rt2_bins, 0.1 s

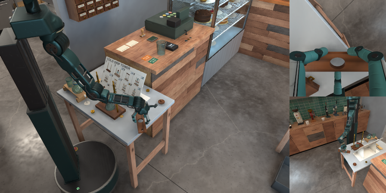R 492 -125 59, 0 0 -100, -61 -79 0, 64, tips 0 -35 150, 29 17 150, -45 26 153. Base. Camera 236 -1118 1181, 20 72 -66, 96 -29 -3

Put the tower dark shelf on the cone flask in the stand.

0 125 125 128 128 129 142 170 128 128 128 128 128 128 128 128 128 128 128 128
